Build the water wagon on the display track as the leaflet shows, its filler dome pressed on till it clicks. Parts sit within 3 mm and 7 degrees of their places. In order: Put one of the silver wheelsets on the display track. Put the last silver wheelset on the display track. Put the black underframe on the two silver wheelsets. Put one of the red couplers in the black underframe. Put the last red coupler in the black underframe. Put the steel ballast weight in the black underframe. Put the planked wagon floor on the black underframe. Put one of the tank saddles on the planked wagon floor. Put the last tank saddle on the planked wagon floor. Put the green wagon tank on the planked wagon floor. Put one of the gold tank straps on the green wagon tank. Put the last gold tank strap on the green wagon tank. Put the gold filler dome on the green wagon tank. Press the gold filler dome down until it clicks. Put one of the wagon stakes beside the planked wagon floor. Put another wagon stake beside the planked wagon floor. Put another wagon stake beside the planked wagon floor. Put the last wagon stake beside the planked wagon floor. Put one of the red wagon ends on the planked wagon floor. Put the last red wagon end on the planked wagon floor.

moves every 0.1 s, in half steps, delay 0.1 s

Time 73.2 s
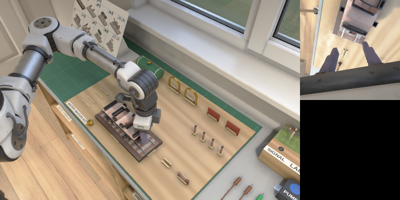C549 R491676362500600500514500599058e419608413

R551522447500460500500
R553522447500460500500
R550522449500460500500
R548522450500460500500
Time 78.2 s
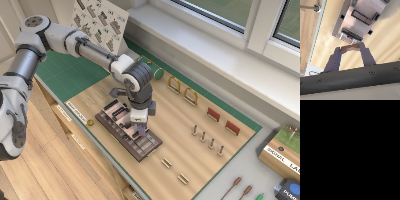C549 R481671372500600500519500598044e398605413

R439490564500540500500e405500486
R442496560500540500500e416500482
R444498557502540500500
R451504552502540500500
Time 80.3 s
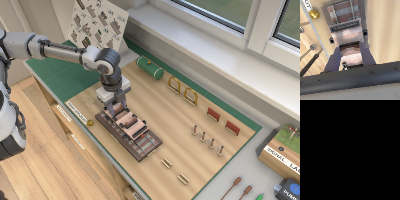C549 R459679394499600501574500568044e371611407

hold
hold
R500500500500500500511
hold
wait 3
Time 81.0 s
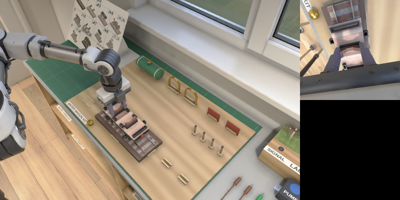C549 R459679394499600501574500568053e371611407

hold
R500492500
R500476500
R505466517500500500515
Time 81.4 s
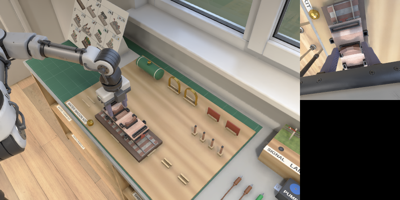C549 R459677394499600501574500568055e371610407

R518466546
R531474575
R537486593e528496511
R540496601e536498513
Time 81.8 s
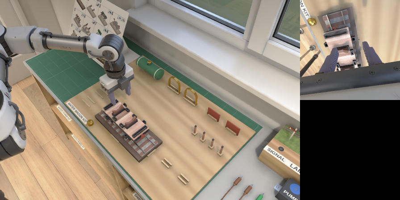C549 R464672407499600501574500568070e375609408

R541504606500500498500e540504514
R543506606e546508513
R543508606e552510514
R541510604e557508513
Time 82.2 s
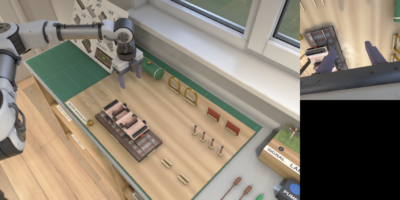C549 R472673429499600500574500568070e384610411

R541508604e561504512
R541514604e571512511
R543514606e576510508
R540516599
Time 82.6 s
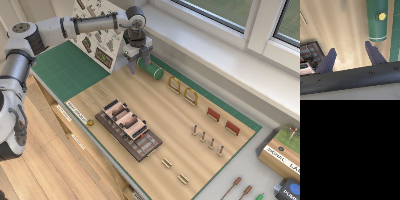C549 R481675451499600500574501568070e399611414

R536516588500500498500
R529514575
R522514557
R515510538
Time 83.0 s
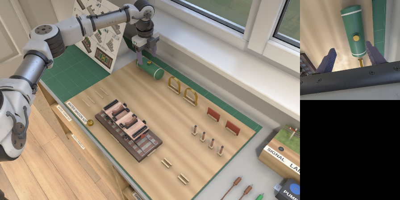C549 R486678466500600499574501568070e413615414

hold
hold
hold
hold
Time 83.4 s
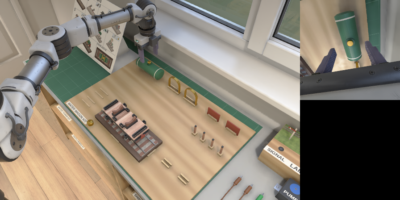C549 R487679468500600500574500568070e416615413

R500520502
R500538502500498500500
R500546500e502516498
R500540500
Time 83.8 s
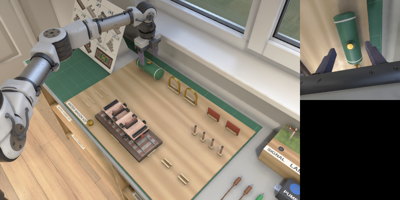C549 R487686468500600500573500568070e416618413

R500534500
R500536500
R500536500
R500532500
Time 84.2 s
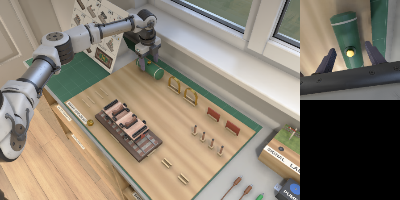C549 R487693468500600500573500568070e417622413

R502526500
R500520500
R500512500
hold
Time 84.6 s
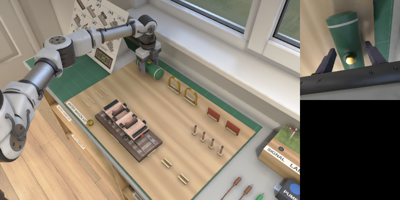C549 R487697468500600500573500568070e418624413

hold
R500498500500500500481
hold
R500500500
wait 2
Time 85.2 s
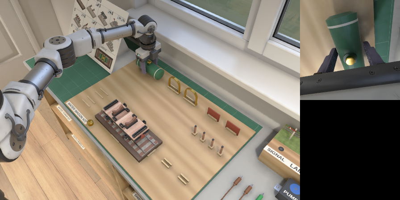C549 R487696468500600500573500568053e418624413

hold
hold
R500500500500500500496
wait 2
R500490500
R499478496
R492462478
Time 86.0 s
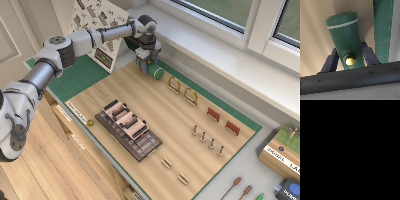C549 R487695468500600500573500568053e417623413

R486454457e451468509
R480450433
R475452416
R473454407
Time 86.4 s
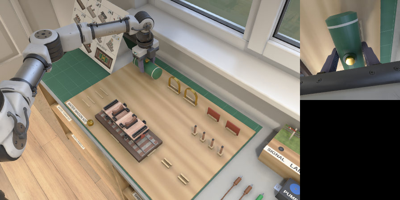C549 R484685456500600501573499568053e404617414

R472458403e435472498
R474460401
R472462401
R472464401
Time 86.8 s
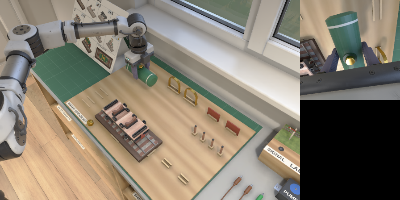C549 R478677436501600501573499568053e391612413

R472464401e455478491
R472466399e463474491
R472468399e465478491
R472474399e473482491
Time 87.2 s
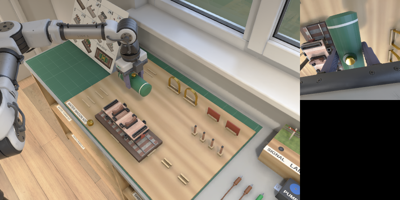C549 R473670415501600500573499568053e383608411

R472472399
R472478399
R475480408
R478496421e494492497
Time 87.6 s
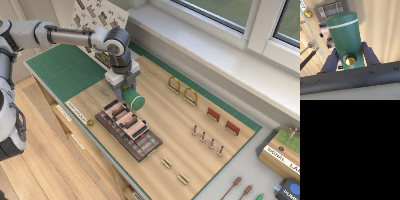C549 R468665395501600500573499568053e378605409

R483508440
R490516466
R498516487
R500510498
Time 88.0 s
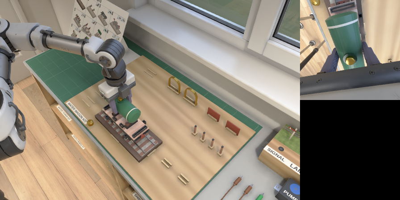C549 R466667387501600500573500568053e378606409

hold
hold
hold
R500504500
R502510500
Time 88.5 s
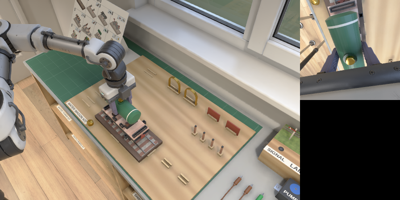C549 R466668387501600500573500568053e378606409

R502514500
R500516500
R500516500
R500516500
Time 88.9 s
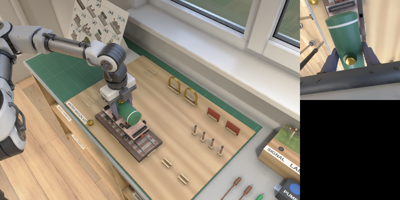C549 R466671387500600500573500568053e378608409

R500514500
R500510500
hold
R500502500
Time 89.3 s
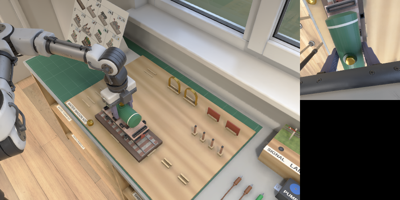C549 R466673387501600500573500568053e378609409

hold
hold
R500500500500500500513
hold
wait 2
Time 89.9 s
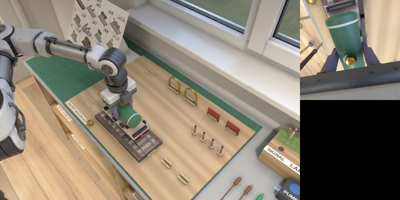C549 R466674387501600500573500568053e378609409

hold
hold
R500496500
R500482500
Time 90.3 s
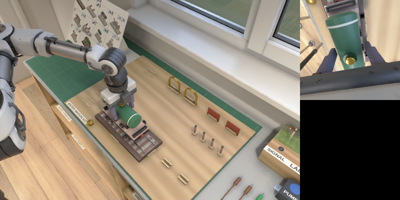C549 R466673387501600500573500568066e378609409

R500462500
R500444500e496468497
R500436500500498500500e499460496
R505446507500484500500
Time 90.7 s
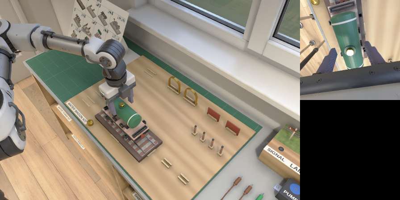C549 R466663387501600500573500569066e378603409

R513462515500470500511
R524480525500462502500
R534490533500460500500
R541500542500460500500
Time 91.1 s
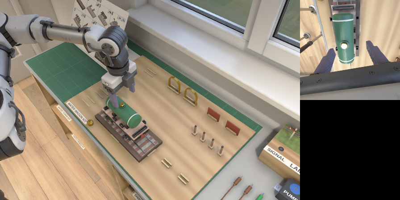C549 R470658392500600500554500584077e382600409

R546504547500460500500e539490507
R549508552500460500500
R553512555500460500500
R555516555500462498500
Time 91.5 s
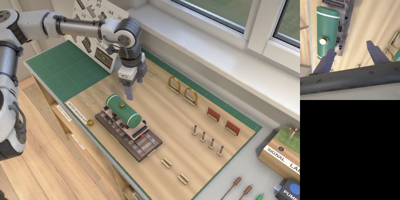C549 R480659402500600499528501596077e390600411

R556520558500462498500
R558522560502460500500e556506507
R560524560502460500500e558506505
R558524560502460500500e560508503
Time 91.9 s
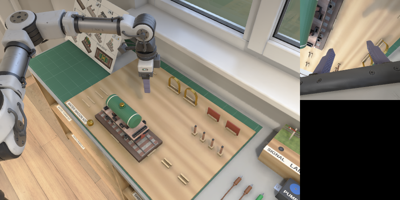C549 R492664415500600500500500600077e402602413

R556526558500462500500e555518502
R556528558500462498500e557520501
R555530555500460498500e562516497
R553528553502460500500
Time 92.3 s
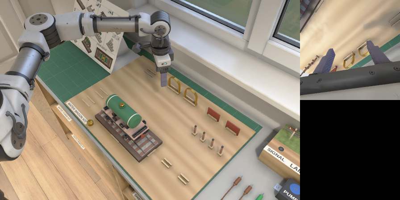C549 R503670427500600499472501596077e414605413

R550526550502460500500
R542524545500462498500
R538524538500462498500
R529522530502460500500
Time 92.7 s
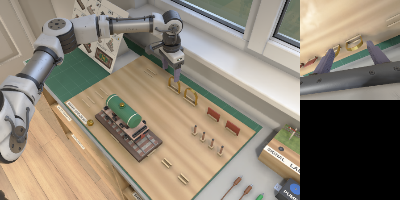C549 R512675436500600499446501584077e425609412

R521520520502462500500
R510512510500476500500
hold
R500500500
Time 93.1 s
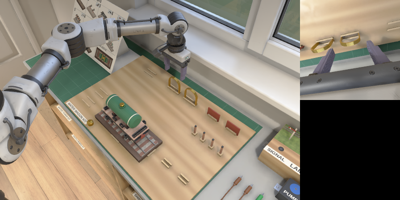C549 R515678439500600499432500573077e430612411

Re496492501
hold
hold
R500518500
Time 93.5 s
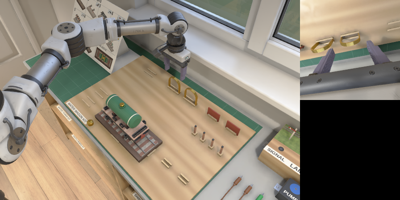C549 R514678439500600500432500573077e429611411

R500534500502500498500
R500544500
R500540500e500514500
R500540500e504514499
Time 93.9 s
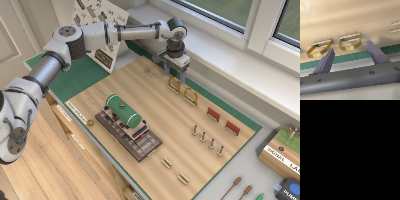C549 R514685439500600501432500573077e429615411

R500538500e504516499
R500536500
R500534500
R500528500
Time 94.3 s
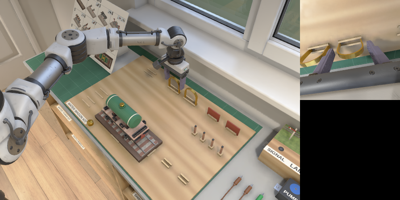C549 R514693439500600500432500574077e430618411

R500522500
R500512500
hold
hold
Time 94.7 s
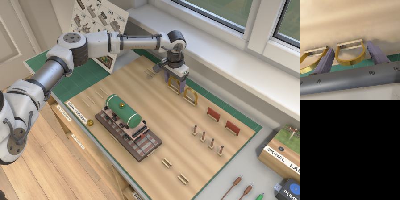C549 R514696439500600501432500574077e430620410

R500500502500500500482
hold
R500500500
hold
hold
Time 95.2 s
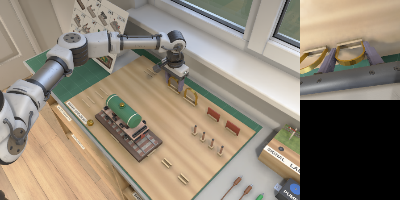C549 R514696439500600501432500574062e430620410

hold
R500500500500500500496
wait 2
R500488500
R498476500500502500500
R493468493500516500500
R487466485500530502500e485474505
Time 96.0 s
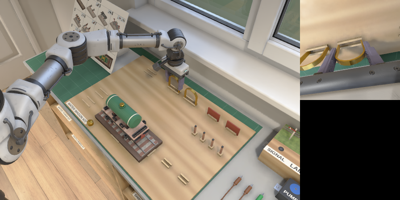C549 R514691438500600501438500578062e429618411

R480460476500536502500
R472452466500538500500
R463450458498538500500
R460444452498538500500
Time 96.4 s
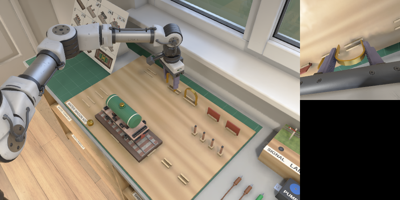C549 R509683432501600501458500591062e421612413

R457444449500538502500e446464506
R456442445500538500500e444458504
R452442442500536502500e449460500
R450442440498536502500e449466499
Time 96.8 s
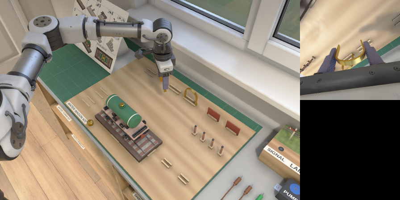C549 R500671421501600501483499599062e410605413

R448444439498538502500e450468497
R448444439498538500500
R448450439500538500500
R450452440500538500500
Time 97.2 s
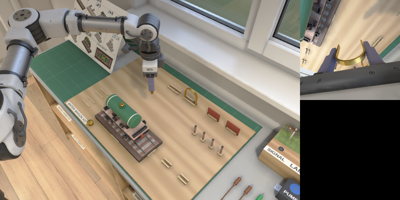C549 R489659408501600501510499599062e399599412

R450458440500538502500e457478492
R450462440498538502500e459478490
R452468442498538502500
R455474447498536502500
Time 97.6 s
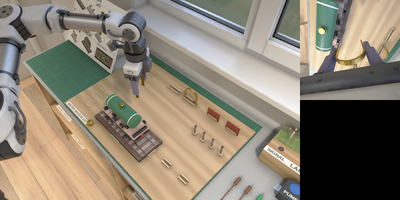C549 R478651394501600500540500592062e390595410

R458486451500536500500
R462498454500538500500
R469512460500538500500e478510498
R473526468498536502500e484516499
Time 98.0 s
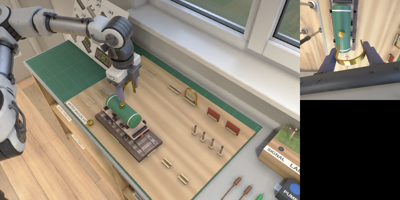C549 R472650386501600500560499580062e384596409

R483542481498532502500e489524502
R490552490500524500500
R497544495500512500500
R500528498500504500500
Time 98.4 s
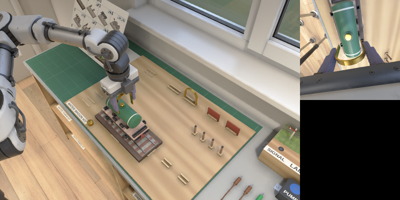C549 R469659383501600500573500568062e383602410

R500512500
hold
R500500500
hold
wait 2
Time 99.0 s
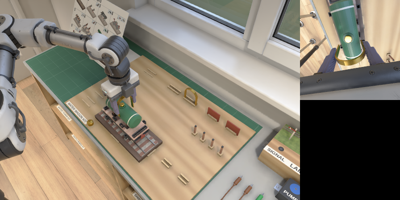C549 R469661383500600500574500568062e383603410

R500506500
R502514500
R502526500
R500532500
R500534500
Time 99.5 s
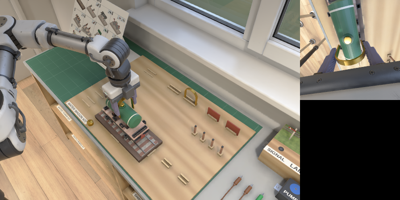C549 R470665383500600500573500568062e383605410

R500534500
R500532500e498510502
R500530500
R500524500
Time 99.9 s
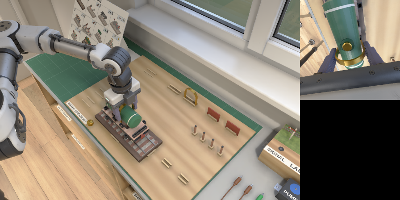C549 R469672383500600500574500568062e383608411

R500518500
R500514500
R500512500
hold
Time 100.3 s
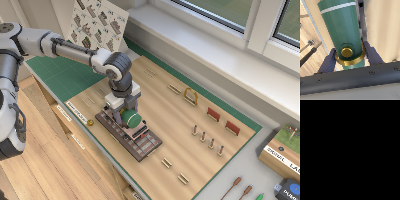C549 R469676383500600500574500568062e384610411

hold
hold
R500500500500500500511
hold
hold
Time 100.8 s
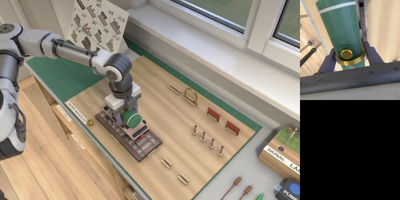C549 R469676383500600500574500568068e384610411

hold
R500488500
R500470500
R500448500
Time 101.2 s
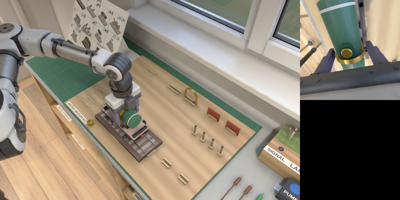C549 R470673383500600500573500568073e383609411

R498432500e499464496
R504432503500492500500e501458496
R513448509500476500500
R524466515500464500504
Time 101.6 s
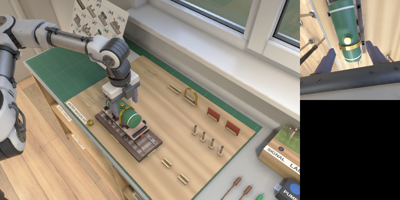C549 R470661384501600500568500573073e384602410

R535480521500460500500
R546492527500460500500
R555500533500460500500
R560506536500460500500e554492506
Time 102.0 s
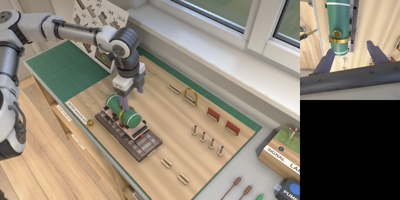C549 R479658389500600500545500589077e392600412

R564512539500462500500
R567516541500462500500
R569518542500460500500
R571522544502460500500e563506502
